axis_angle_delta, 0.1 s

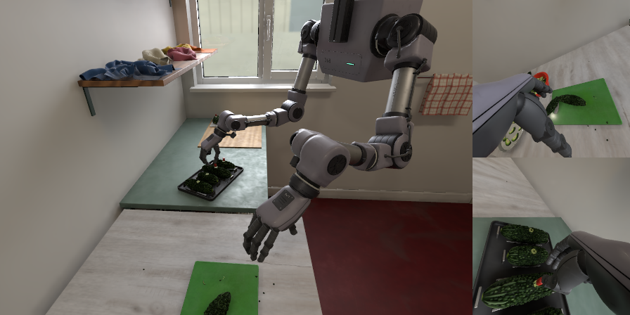R 551 -245 87, 0 0 -100, 100 5 0, 21, tips 15 30 124, 22 66 125, 5 65 125, -11 40 66, -27 38 60. L 594 424 240, 0 0 -100, -100 0 0, 96, tips 15 12 123, 26 -105 124, 5 -106 125, -16 -106 122, -40 -102 103. Base. Camera 811 782 674, -31 -82 -47, -93 37 -3

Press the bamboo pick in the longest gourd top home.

right position: -0.8 0.2 -1.3; rotation: 0.43 0.77 0.47 0.4; gripper: 2.3; thumb: 0.0 -0.2 0.1; index: 0.0 0.0 0.0; middle: 0.0 0.0 0.0; ring: 0.0 0.0 0.0; little: 0.0 0.0 0.0
left position: -0.1 0.1 -0.1; rotation: 0.42 0.91 0.03 0.1
base: 0.0 0.0 0.0
